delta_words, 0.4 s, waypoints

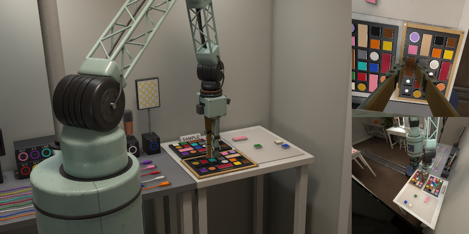R 119 755 1795, 0 100 0, 36 0 -93, 32. Base. Camera 795, -1 32 95, 100 4 0

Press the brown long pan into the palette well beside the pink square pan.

R up 3 cw 1 open 10 B500500500
